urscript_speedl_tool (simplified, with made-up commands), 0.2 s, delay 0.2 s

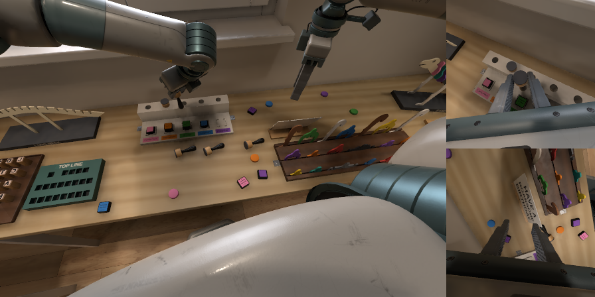R 232 358 438, 1 100 0, -36 0 -93, 50. L -160 392 470, -43 79 44, 72 1 69, 31. Base. Camera 548, 0 85 52, 100 0 0

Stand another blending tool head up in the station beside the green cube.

right: speedl(in_tool([0.000, 0.000, 0.000, 0.00, 0.00, 0.00]), a=5)
right: rq_move(155)
left: speedl(in_tool([0.002, 0.010, 0.014, -0.03, 0.04, 0.04]), a=5)
left: rq_move(206)
set_base([0.000, 0.000, 0.00])
